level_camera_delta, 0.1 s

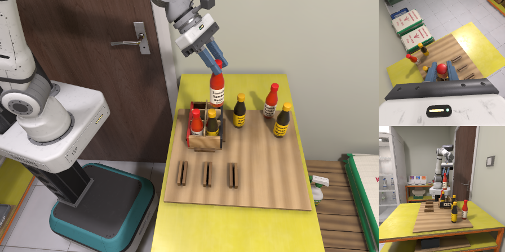R 47 428 551, 55 76 -35, -53 -1 -85, 24. Base. Camera 1600, -6 77 64, 100 7 0

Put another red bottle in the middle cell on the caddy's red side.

R460501530500499500476
